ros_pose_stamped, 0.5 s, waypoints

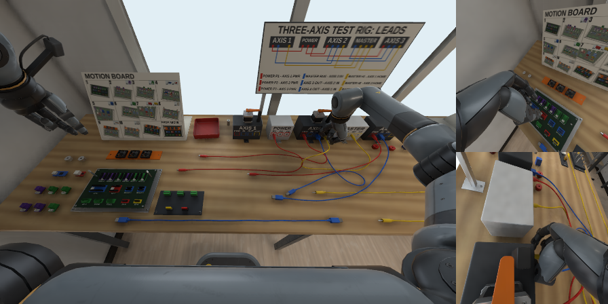R 636 -456 33, 29 27 -92, -45 -81 -38, 6, tips 13 31 106, 25 62 109, 6 44 70, -13 40 63. L 421 400 284, -1 -25 -97, -41 -88 23, 20, tips 16 -28 124, 25 -65 124, 6 -65 124, -13 -41 66. Base. Camera 124 1 558, 62 0 -78, 1 -100 0
right_pose: {position: {x: 0.6361, y: -0.4562, z: 0.0332}, orientation: {x: -0.945, y: 0.257, z: -0.107, w: 0.174}}
right_gripper: {position: 0.0061}
right_thumb: {thumb_x: 0.0126, thumb_y: 0.0307, thumb_z: 0.1064}
right_index: {index_x: 0.0253, index_y: 0.0622, index_z: 0.1094}
right_middle: {middle_x: 0.0056, middle_y: 0.0443, middle_z: 0.0697}
right_ring: {ring_x: -0.0132, ring_y: 0.0402, ring_z: 0.0626}
left_pose: {position: {x: 0.4210, y: 0.4001, z: 0.2840}, orientation: {x: 0.969, y: -0.210, z: 0.020, w: 0.125}}
left_gripper: {position: 0.0197}
left_thumb: {thumb_x: 0.0163, thumb_y: -0.0284, thumb_z: 0.1240}
left_index: {index_x: 0.0251, index_y: -0.0646, index_z: 0.1243}
left_middle: {middle_x: 0.0056, middle_y: -0.0646, middle_z: 0.1243}
left_ring: {ring_x: -0.0132, ring_y: -0.0407, ring_z: 0.0663}
base: {forward: 0.0000, left: 0.0000, turn_left: 0.000}

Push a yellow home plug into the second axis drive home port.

right_pose: {position: {x: 0.5848, y: -0.4584, z: 0.0814}, orientation: {x: -0.960, y: 0.192, z: -0.105, w: 0.172}}
right_gripper: {position: 0.0184}
right_thumb: {thumb_x: 0.0231, thumb_y: 0.0195, thumb_z: 0.1076}
right_index: {index_x: 0.0263, index_y: 0.0660, index_z: 0.1086}
right_middle: {middle_x: 0.0056, middle_y: 0.0439, middle_z: 0.0743}
right_ring: {ring_x: -0.0133, ring_y: 0.0400, ring_z: 0.0658}
left_pose: {position: {x: 0.4217, y: 0.4008, z: 0.2838}, orientation: {x: 0.969, y: -0.210, z: 0.019, w: 0.125}}
left_thumb: {thumb_x: 0.0164, thumb_y: -0.0285, thumb_z: 0.1240}
left_index: {index_x: 0.0255, index_y: -0.0653, index_z: 0.1244}
left_middle: {middle_x: 0.0056, middle_y: -0.0653, middle_z: 0.1244}
left_ring: {ring_x: -0.0134, ring_y: -0.0408, ring_z: 0.0658}
base: {forward: 0.0001, left: 0.0000, turn_left: 0.000}
